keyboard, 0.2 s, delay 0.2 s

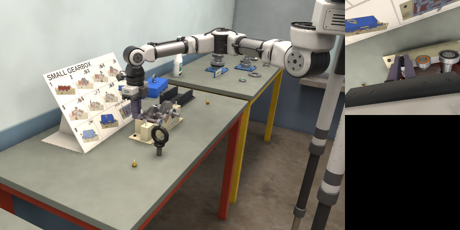R -111 497 1145, 5 100 -3, 47 0 88, 11. Base. Camera 569, 2 40 92, 100 -5 0

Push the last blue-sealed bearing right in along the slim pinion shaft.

-
